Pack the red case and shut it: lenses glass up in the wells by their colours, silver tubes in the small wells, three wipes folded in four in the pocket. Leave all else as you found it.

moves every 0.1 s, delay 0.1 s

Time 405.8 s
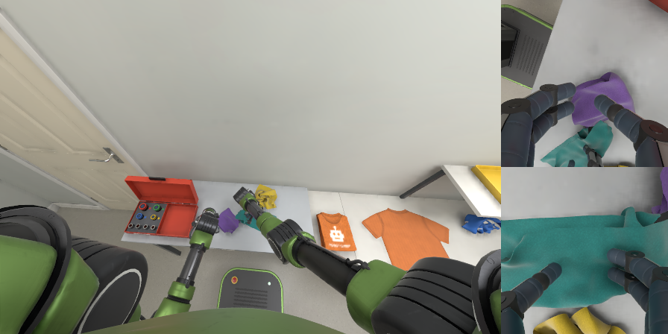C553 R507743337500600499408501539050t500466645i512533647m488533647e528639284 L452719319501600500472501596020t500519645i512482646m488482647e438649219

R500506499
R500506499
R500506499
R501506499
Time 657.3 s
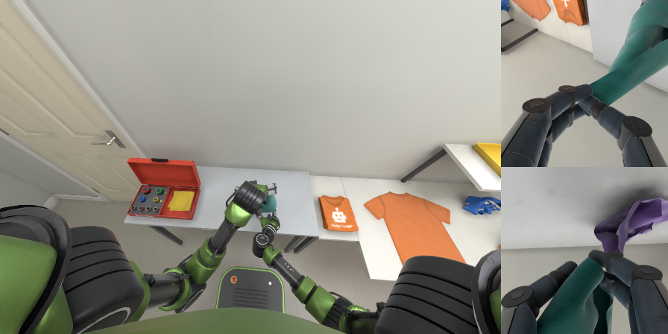C554 R518716338483550585402500480010t500485646i512512647m488512647e565657228 L523654336566559547426560529000t500502645i512500646m488498647e448658253

Rt500505500i500494500m500493500
Rt500505500i500494499m500493499
Rt500505500i500494499m500493499
Rt500506499i500494499
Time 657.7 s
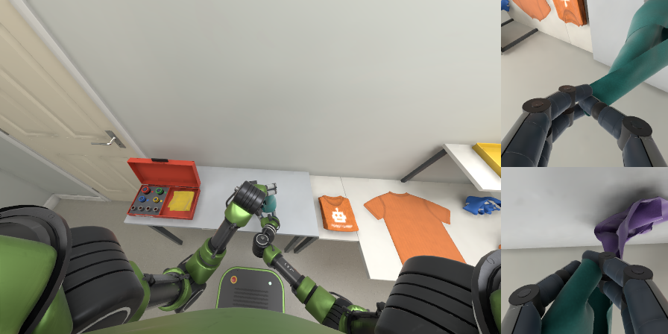C554 R518716338483550585402500480000t500491646i512505647m488504648e565657228 L523654336566559547426560529000t500502645i512500646m488498647e448658253

Rt500503499i500497499m500498499
Rt500510495i500492496m500491496
Rt500518491i500486493m500485493
Rt500523487i500482490m500480489
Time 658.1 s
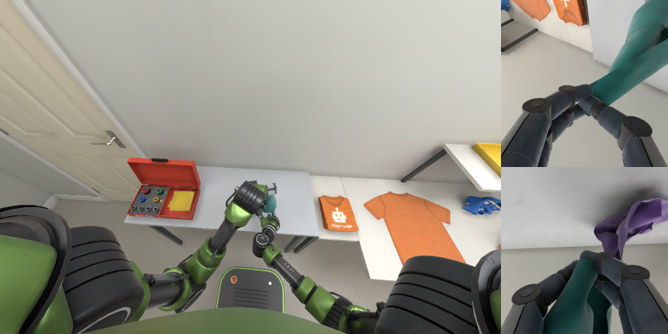C554 R518716338483550585402500480000t500493645i512503647m488503647e565657228 L523654336566559547426560529000t500502645i512500646m488498647e448658253

Rm500481490
Ri500483491
Rt500520489
hold
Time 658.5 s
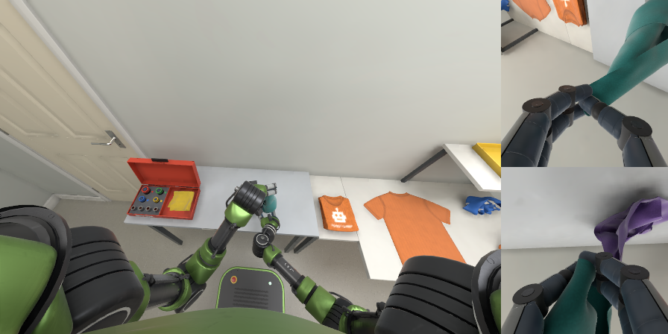C554 R518716338483550585402500480000t500494645i512503646m488503647e565657228 L523654336566559547426560529000t500502645i512500646m488498647e448658253

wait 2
R501500496
R503500493
R505500490
R506500487
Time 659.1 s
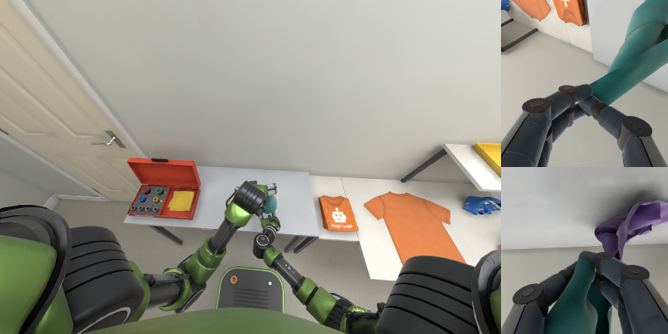C554 R519716337483550585402500480000t500494645i512503646m488502647e566657227 L523654336566559547426560529000t500502645i512500646m488498647e448658253

R507500484
R509501482
R509500482
R509501481
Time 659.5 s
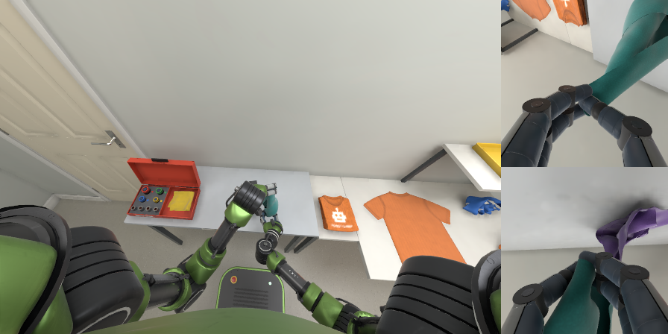C554 R522717331483550585402500480000t500494645i512503646m488502647e570656223 L523654336566559547426560529000t500502645i512500646m488498647e448658253

R509500481
R509500481
R508500483
R507500485
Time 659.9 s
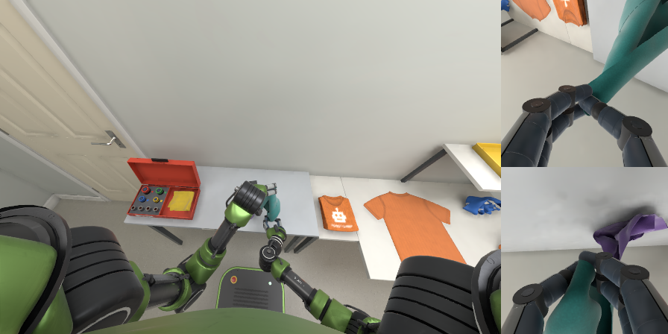C554 R525717325483550585402500480000t500494645i512503646m488502647e574655221 L522654336566559547426560529000t500502645i512500646m488498647e448658253

R505500489
R503500492
R501500495
hold
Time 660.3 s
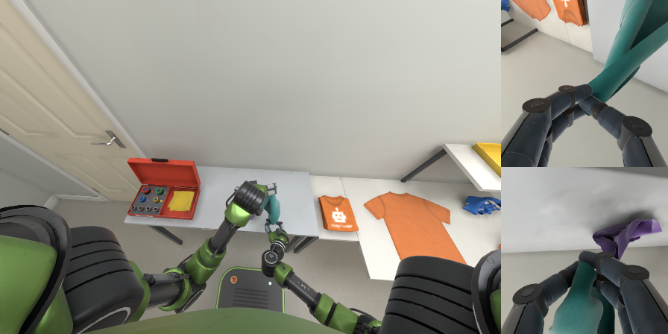C554 R526717321483550585402500480000t500494645i512503646m488502647e578653219 L522654336566559547426560529000t500502645i512500646m488498647e448658253

R500500499
hold
hold
hold
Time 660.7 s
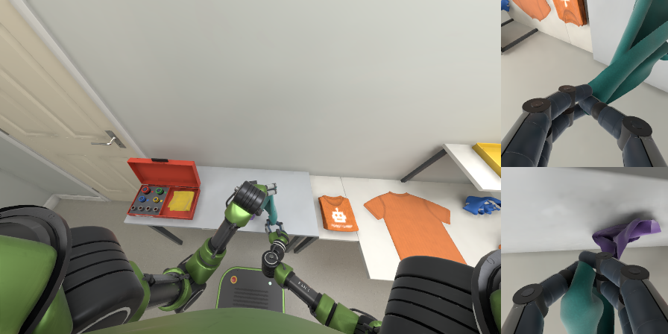C554 R527717321483550585402500480000t500494645i512503646m488502647e578653219 L522654336566559547426560529000t500502645i512500646m488498647e448658253

hold
hold
hold
hold
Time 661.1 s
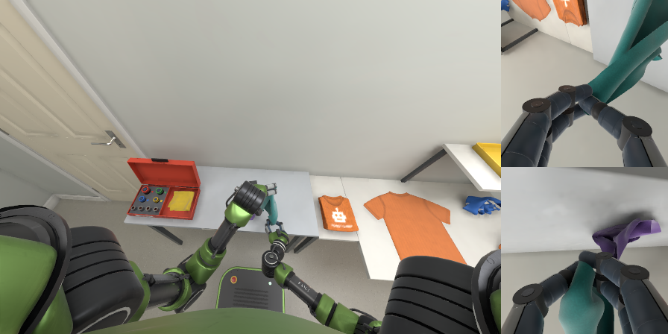C554 R527717321483550585402500480000t500494645i512503646m488502647e578653219 L522654336566559547426560529000t500502645i512500646m488498647e448658253

hold
hold
hold
hold
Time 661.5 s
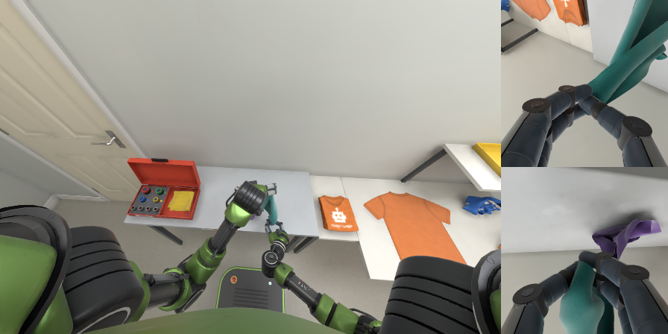C554 R527717321483550585402500480000t500494645i512503646m488502647e578653219 L522654336566559547426560529000t500502645i512500646m488498647e448658253

hold
hold
hold
hold
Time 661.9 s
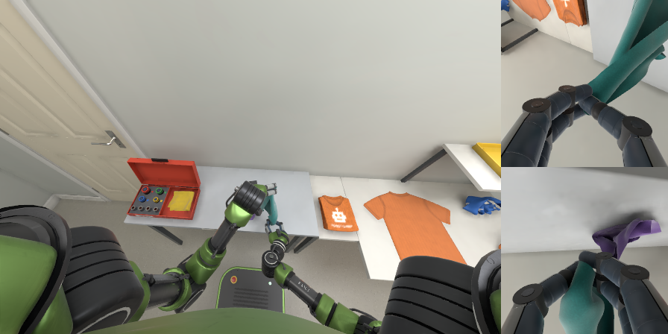C554 R527717321483550585402500480000t500494645i512503646m488502647e578653219 L522654336566559547426560529000t500502645i512500646m488498647e448658253

hold
R502501501 L504501498
R505502503 L510504496
R509504506 L516506495
R511505507 L520508494
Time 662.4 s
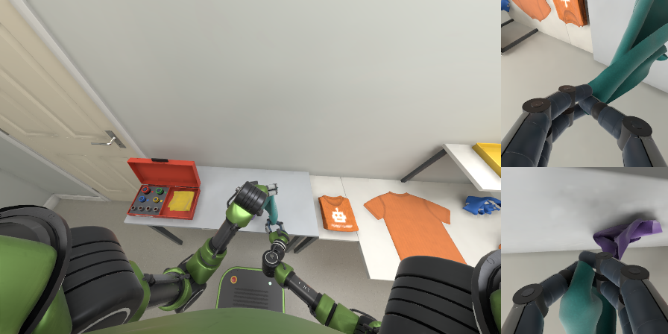C554 R527717322483550585402500480000t500494645i512503646m488502647e577653218 L524655335566559547426560529000t500502645i512500646m488498647e448658253

R513506508 L522509493
R513506508 L522509492
R513506508 L522509492
R512505508 L521509492
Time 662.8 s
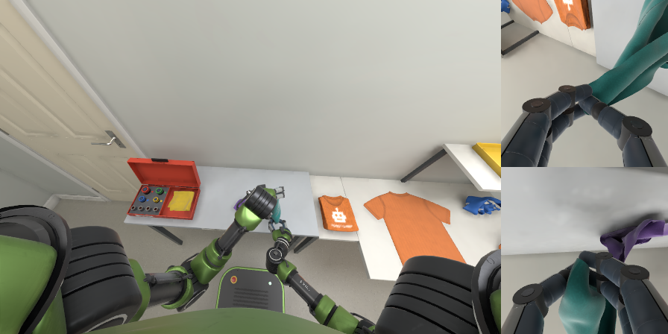C554 R532720325483550585402499480000t500494645i512503646m488502647e574653215 L533659333566559547426560529000t500502645i512500646m488498647e451658255

R510504507 L518508494
R508503505 L514506495
R504502503
hold
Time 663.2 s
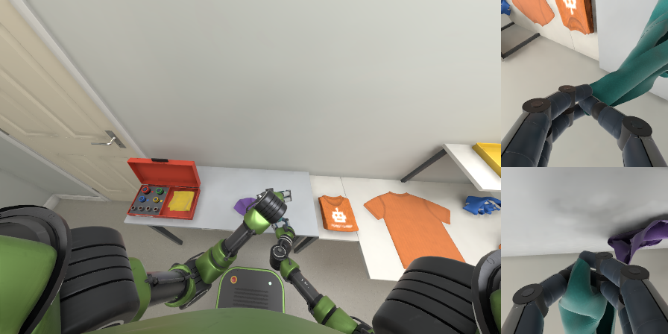C554 R536722328483550585402500480000t500494645i512503646m488502647e571653214 L539662331566559547426560529000t500502645i512500646m488498647e453658256

hold
hold
R500499499
hold
hold
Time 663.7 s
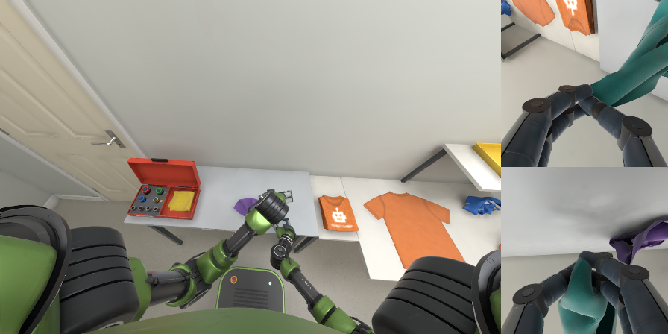C554 R537722328483550585402500480000t500494645i512503646m488502647e571654214 L539662331566559547426560529000t500502645i512500646m488498647e453658256

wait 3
Rt500518489i500485492m500484491
Rt500506495i500497497m500497496
Rt500488500i500514500m500514499
Rt500480501i500520500m500521500
Rt500478502i500523501m500523501
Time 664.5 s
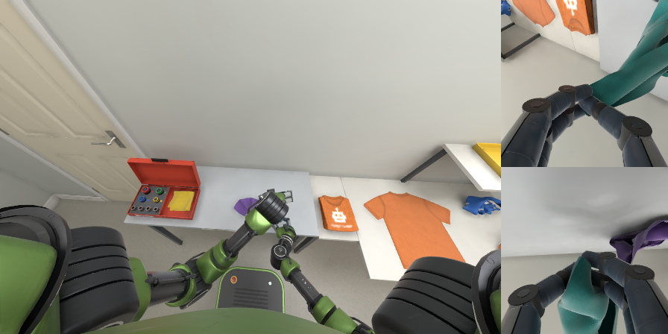C554 R536722328483550585402500480010t500485644i512512646m488513646e571653214 L539662331566559547426560529000t500502645i512500646m488498647e453658256

Rt500488501i500514501m500513501
Ri500506500
Ri500501500
Rt500501500
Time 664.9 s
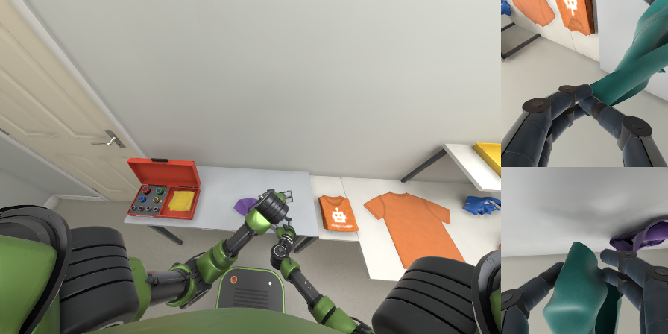C554 R536722328483550585402500480035t500473645i512526646m488525647e571653214 L539662331566559547426560529000t500502645i512500646m488498647e453658256

hold
hold
hold
hold
hold
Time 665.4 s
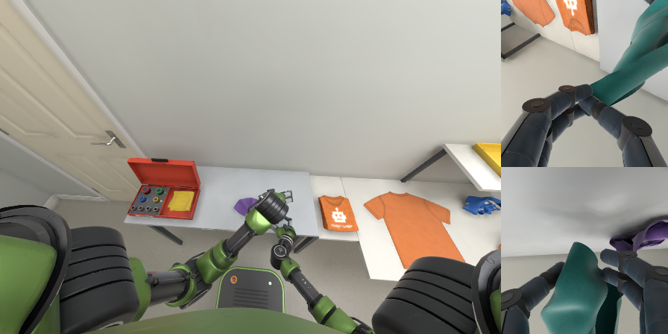C554 R536722328483550585402500480034t500474645i512526646m488525647e571653214 L539662331566559547426560529000t500502645i512500646m488498647e453658256

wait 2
R499500495
R499500490
R499500483
R499499480
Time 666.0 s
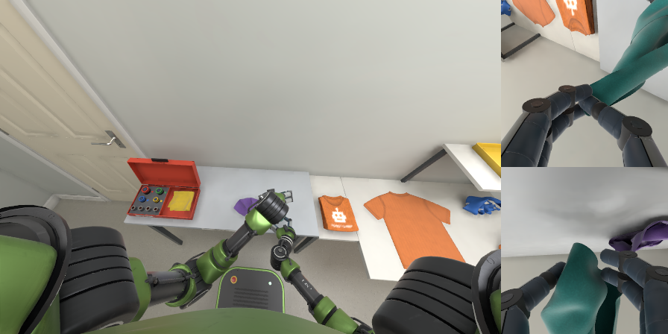C554 R536722326483550585402500480034t500474645i512526646m488525647e573653213 L539662331566559547426560529000t500502645i512500646m488498647e453658255

R498496479
R496492480
R494488482
R493486484
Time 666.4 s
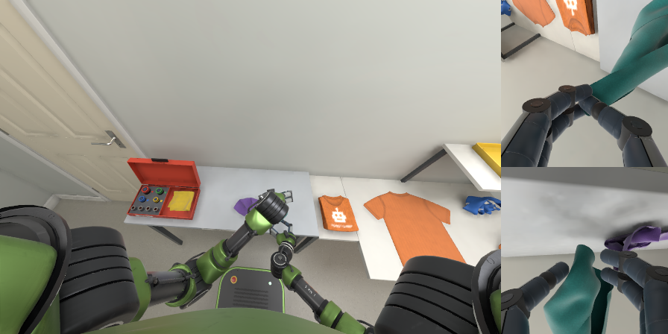C554 R535720319483550585402500480034t500474645i512526646m488525647e580651213 L539662331566559547426560529000t500502645i512500646m488498647e453658256

R494487488
R496490490
R497493494
hold
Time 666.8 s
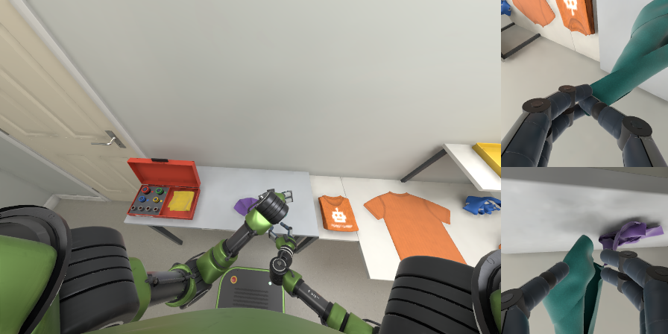C554 R534716315483550585402500480034t500474645i512526646m488525647e584650213 L539662331566559547426560529000t500502645i512500646m488498647e453658256

R499499499
hold
hold
hold
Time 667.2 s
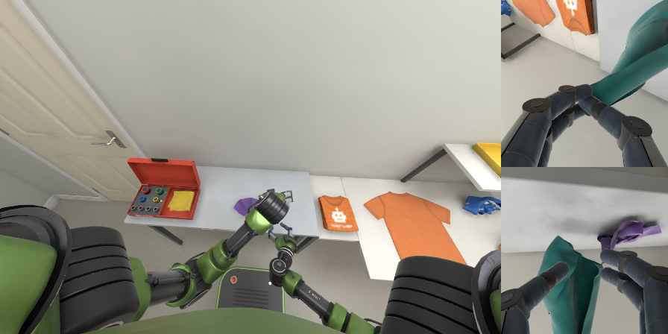C554 R533716315483550585402500480034t500474645i512526646m488525647e584650213 L539662331566559547426560529000t500502645i512500646m488498647e453658256

hold
hold
hold
hold
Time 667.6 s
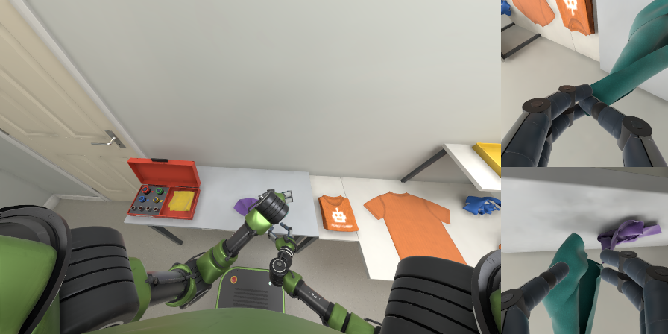C554 R533716315483550585402500480034t500474645i512526646m488525647e584650213 L539662331566559547426560529000t500502645i512500646m488498647e453658256

hold
hold
hold
hold
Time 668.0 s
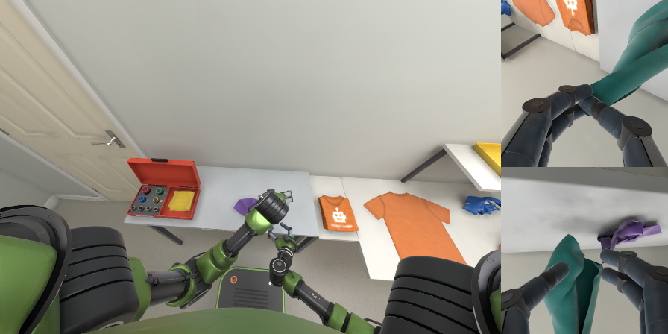C554 R533716315483550585402500480034t500474645i512526646m488525647e584650213 L539662331566559547426560529000t500502645i512500646m488498647e453658256

hold
hold
hold
hold
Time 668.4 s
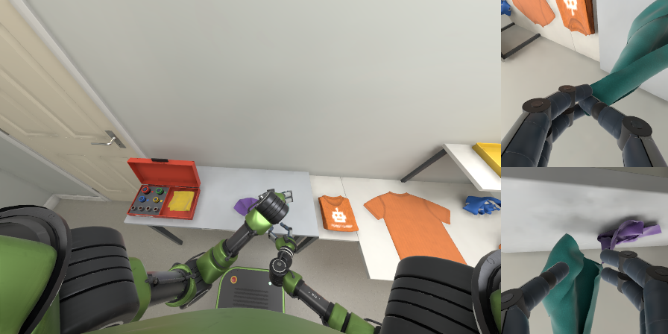C554 R533716315483550585402500480034t500474645i512526646m488525647e584650213 L539662331566559547426560529000t500502645i512500646m488498647e453658256

hold
hold
hold
hold
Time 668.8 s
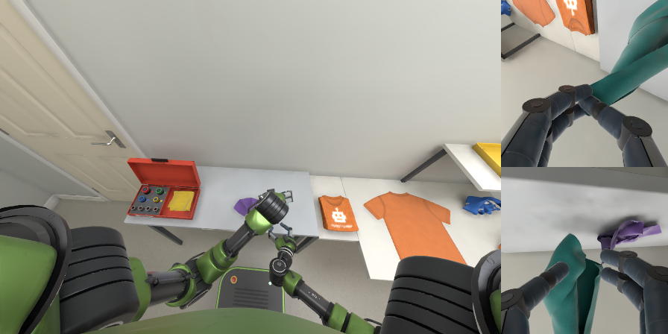C554 R533716315483550585402500480034t500474645i512526646m488525647e584650213 L539662331566559547426560529000t500502645i512500646m488498647e453658256

hold
hold
hold
hold
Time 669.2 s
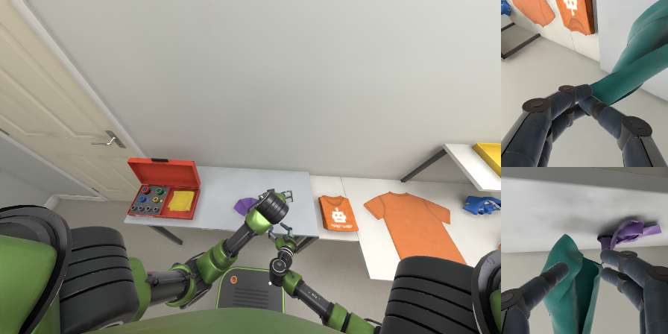C554 R533716315483550585402500480034t500474645i512526646m488525647e584650213 L539662331566559547426560529000t500502645i512500646m488498647e453658256

hold
hold
hold
hold
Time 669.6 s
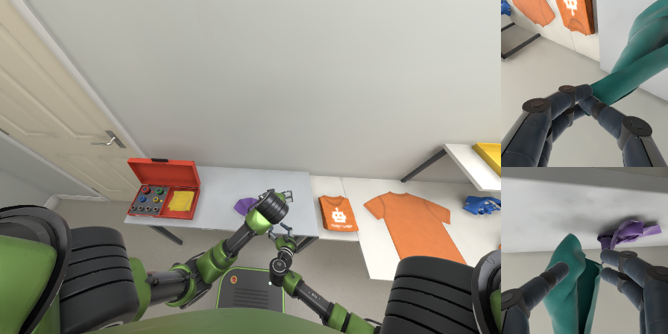C554 R533716315483550585402500480034t500474645i512526646m488525647e584650213 L539662331566559547426560529000t500502645i512500646m488498647e453658256

hold
hold
hold
hold
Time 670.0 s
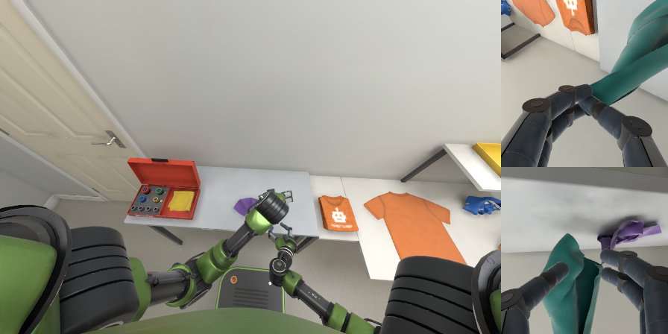C554 R533716315483550585402500480034t500474645i512526646m488525647e584650213 L539662331566559547426560529000t500502645i512500646m488498647e453658256

hold
hold
hold
hold
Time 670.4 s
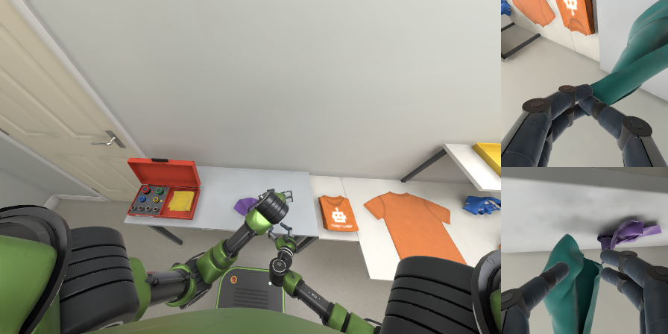C554 R533716315483550585402500480034t500474645i512526646m488525647e584650213 L539662331566559547426560529000t500502645i512500646m488498647e453658256

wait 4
R496497502500502500500t500494500i500506500m500506500
R493494504500503500500t500487500i500512500m500513500
R489491506500505500500
R487490508500506499500
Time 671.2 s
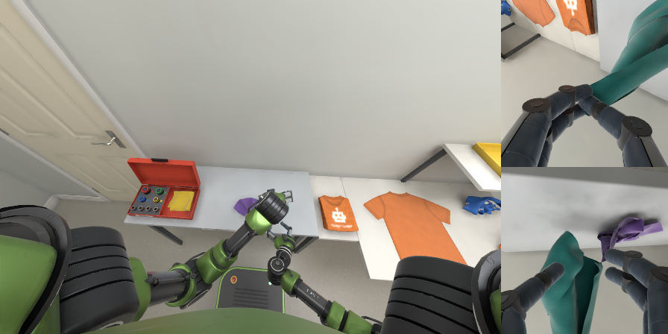C554 R532715316485550585402499483050t500466645i512533647m488533647e584650215 L539662331566559547426560529000t500502645i512500646m488498647e453658256

R486489509500507499500m500503500
R486489509500507500500
R489490507500506500500
R491492506500505500500
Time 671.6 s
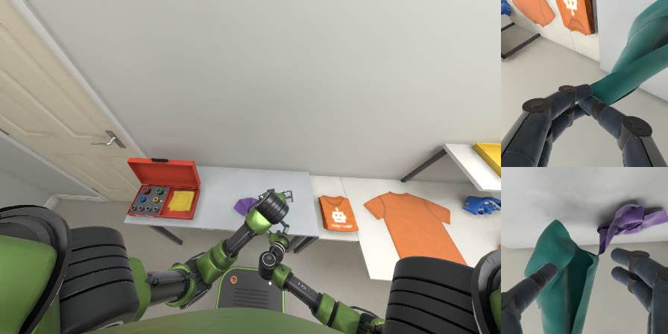C554 R527710319493550586400500492059t500461645i512537646m488538647e579653221 L539662331566559547426560529000t500502645i512500646m488498647e453658255

hold
R497498501
hold
hold
hold
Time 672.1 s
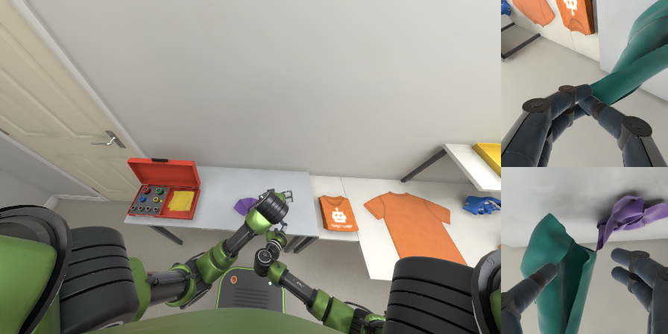C554 R526709320495550586400500494059t500461645i512537646m488538647e577654222 L539662331566559547426560529000t500502645i512500646m488498647e453658255

Rt500482500i500491501m500490501
Rt500490502
Rt500492502i500491501m500490501
Rt500495502i500490500m500489500
Rt500493501i500490500m500489499
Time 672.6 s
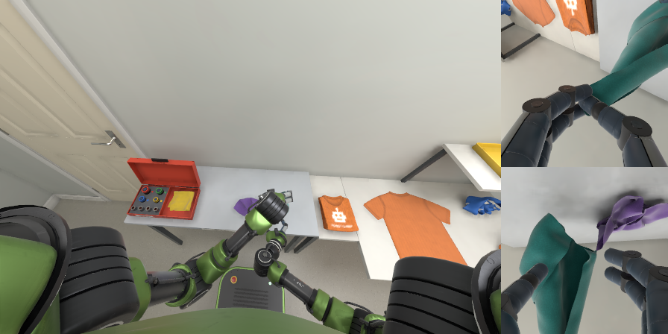C554 R526709320495550586400500494061t500450647i512528648m488528648e577654222 L539662331566559547426560529000t500502645i512500646m488498647e453658255

Rt500492500i500490499m500489498
Rt500491500i500490499m500489498
Rt500492500i500489498m500490498
Rt500492499i500490498m500490498
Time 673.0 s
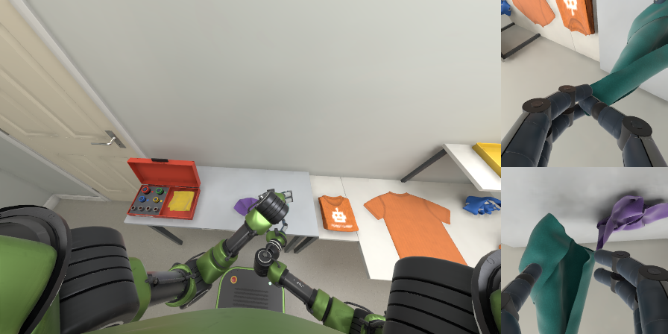C554 R526709320495550586400500494059t500441648i512518647m488516646e577654222 L539662331566559547426560529000t500502645i512500646m488498647e453658256

Rt500492499i500490498m500492499
Rt500492499m500494499
Rt500492498
hold
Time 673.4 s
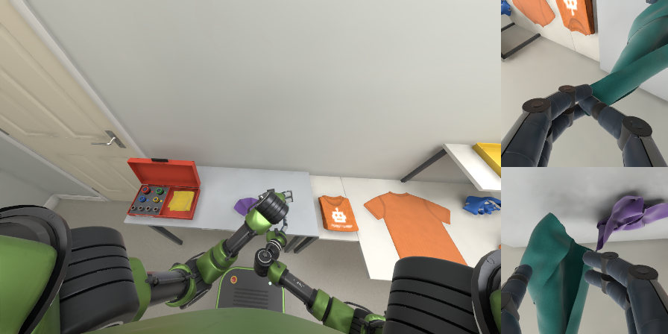C554 R526709320495550586400500494059t500430647i512506645m488506645e577654222 L539662331566559547426560529000t500502645i512500646m488498647e453658255

hold
R500499501
R500498503
R501497506500501500500
